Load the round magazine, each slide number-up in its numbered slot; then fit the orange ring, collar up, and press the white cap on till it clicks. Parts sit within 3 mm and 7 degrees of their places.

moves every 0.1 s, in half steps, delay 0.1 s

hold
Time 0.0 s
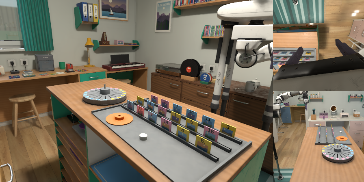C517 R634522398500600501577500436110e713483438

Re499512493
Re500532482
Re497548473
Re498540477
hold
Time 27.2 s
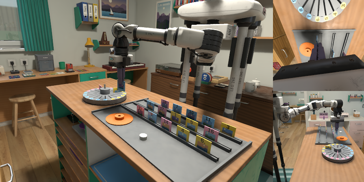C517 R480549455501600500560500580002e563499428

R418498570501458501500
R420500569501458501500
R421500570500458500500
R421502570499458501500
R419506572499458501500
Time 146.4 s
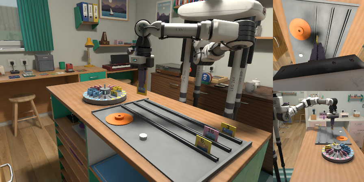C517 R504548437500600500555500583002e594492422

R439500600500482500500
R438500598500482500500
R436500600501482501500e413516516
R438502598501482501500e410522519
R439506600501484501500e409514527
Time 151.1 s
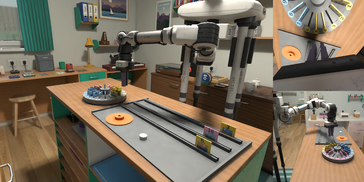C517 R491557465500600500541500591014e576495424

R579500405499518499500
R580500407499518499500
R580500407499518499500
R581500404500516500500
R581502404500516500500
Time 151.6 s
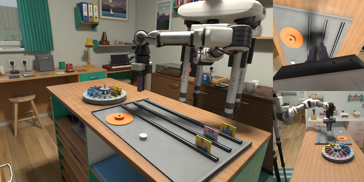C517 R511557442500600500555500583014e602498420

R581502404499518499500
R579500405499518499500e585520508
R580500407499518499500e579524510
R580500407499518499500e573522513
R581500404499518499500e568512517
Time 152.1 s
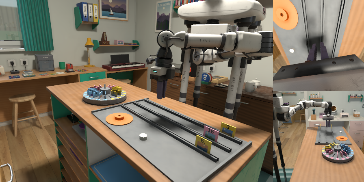C517 R531557418500600500567500574014e624503422

R579500405500516500500
R582502406500516500500
R580502407499518499500
R580508407499516499500
R574514412499512499500
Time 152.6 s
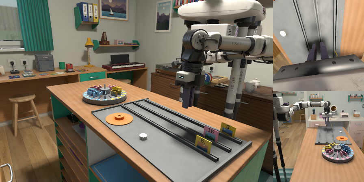C517 R551557394500600500578500563014e637506426

R562524426
R547530445499504499500
R526532469
R511528488
R500516497
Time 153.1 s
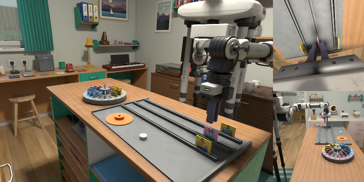C517 R563564380500600500580500560014e640510427

hold
hold
hold
R500516500
R500532500
R500538500
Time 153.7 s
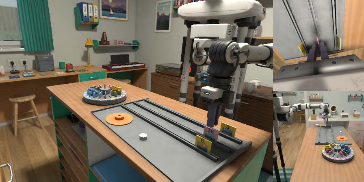C517 R563567380500600500580500560014e640512427

R499528499
R500516500
hold
R500500500
R500498500500500500486
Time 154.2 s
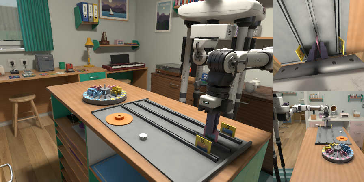C517 R563572380500600500580500560014e641514427

hold
R500500500
hold
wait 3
R500496500
R500490500
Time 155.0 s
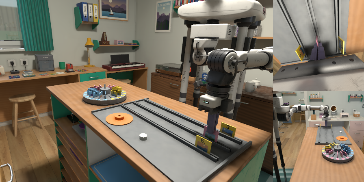C517 R563572380500600500580500560002e640513427

R500474500
R499456501
R490430509
R480414523500502500500
R459416547500504500500
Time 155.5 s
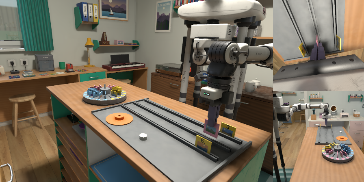C517 R562561381500600500580500560002e639507428

R442432567501506501500
R427458584501508501500
R424476589501510499500
R421492595501510499500
R421496595500510500500
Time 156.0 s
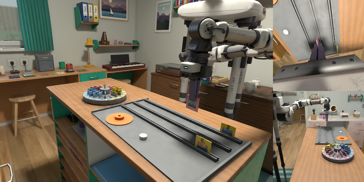C517 R546548399501600500584500554002e631500425

R421500595501510501500
R420500593501510501500
R418500594501512501500
R420500593500512500500
R421500595500512500500
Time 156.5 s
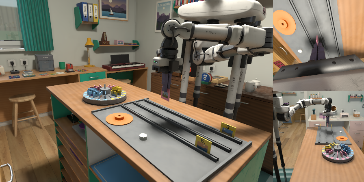C517 R526548423500600500589500546002e615497422

R421500595501510501500
R421500595501510501500
R420500593501510501500
R420500593500512500500
R420500593500512500500
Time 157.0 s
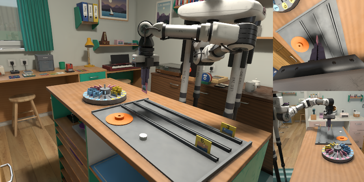C517 R506548447500600500592500538002e591494421

R421500595500512500500
R421500595501510501500
R420500593501510501500
R421500592501510501500
R421500595500512500500
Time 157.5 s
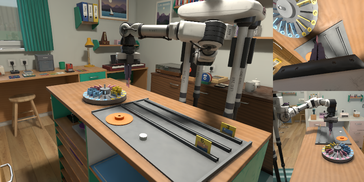C517 R487548470501600500596499529002e565493429

R421500595499512501500
R421500595499510501500
R421502592501510501500
R421508592501508501500
R424516589501506501500
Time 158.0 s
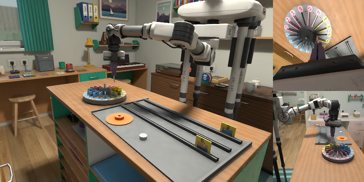C517 R467548493501600500598499520002e540494445

R435528577
R450540558
R473554532
R488560513
R499552501
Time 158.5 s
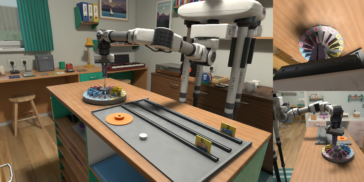C517 R454558508500600500598500518002e529500456

R500534500
R501516499
hold
hold
hold
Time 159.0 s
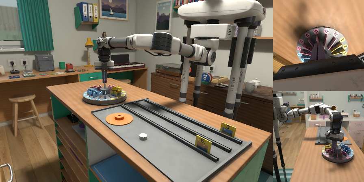C517 R454564508500600500598500518002e528503455

R500504500
R500510500
R500518500
R500522500
R500524500
R500522500
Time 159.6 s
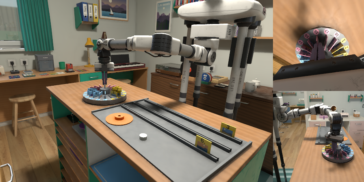C517 R454568508500600500598500518002e528505455

R500518500
R500514500
R500508500
hold
hold
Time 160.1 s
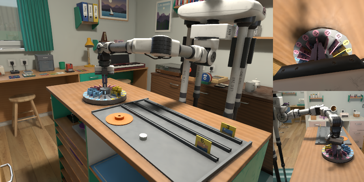C517 R454571508500600500598500518002e528506455

R500502500500500500512
hold
hold
hold
hold
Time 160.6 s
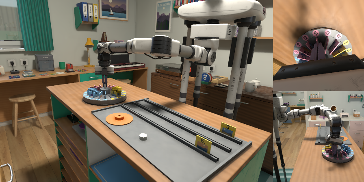C517 R454571508500600500598500518009e528506455

hold
R500496500
R500494500
R500484500
R500470500
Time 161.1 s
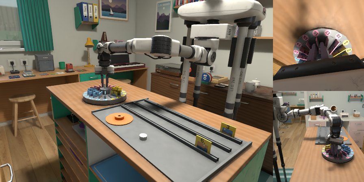C517 R454571508500600500598500518014e528506455

R508454491
R523446477
R545450457
R566462439500498500500
R578476425499494499500
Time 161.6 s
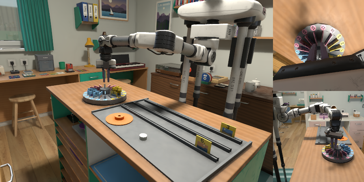C517 R460559503500600500598500518014e536499447

R584486420499492499500
R585494419500490500500
R585498419500490500500
R584500417501490499500
R585502419500490497500
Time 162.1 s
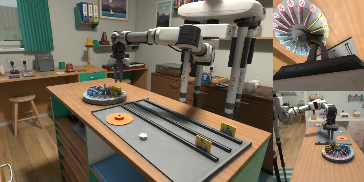C517 R481557483499600500597501526014e560496430

R587502417500490497500
R585500419499490499500
R585500419500490500500
R585500419500490500500
R585500419500490500500
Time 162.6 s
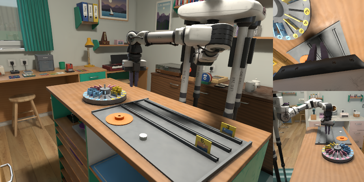C517 R503557462499600500594501534014e588496421

R585500419500490497500e611510489
R585500419500490497500e609514496
R584500417499488499500
R585500419499488499500
R585500419500490500500
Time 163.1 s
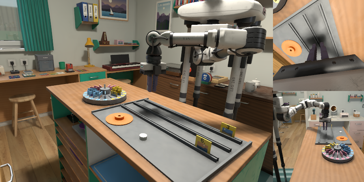C517 R524557442500600500590500543014e615498421

R585500419500490500500
R584500417500490500500
R585500419499490499500
R585500419499490499500
R585500419499490499500
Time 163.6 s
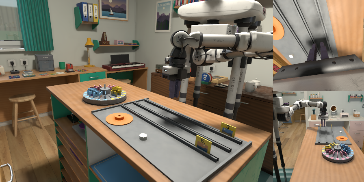C517 R545557421500600500587500550014e638502428

R585500419500490500500
R585502419500490500500
R587502417499490499500
R585506419499490499500
R582510421
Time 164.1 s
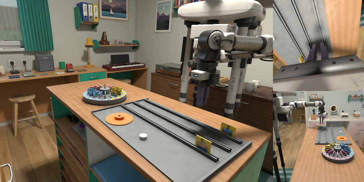C517 R566557401500600500582500557014e652504435

R572520433500496500500
R557530447
R536534465
R517530483499500499500
R504520496
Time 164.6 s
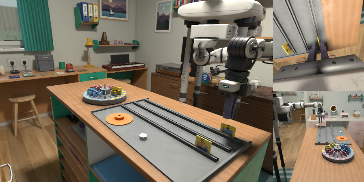C517 R581563387499600500580500559014e656509438

hold
hold
hold
R500518500
R501534499
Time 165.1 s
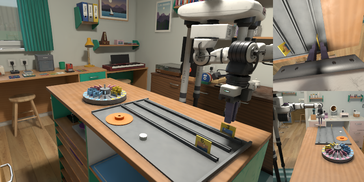C517 R581566387500600500580500559014e656510438

R501538499
R500528500
R500516500
hold
hold
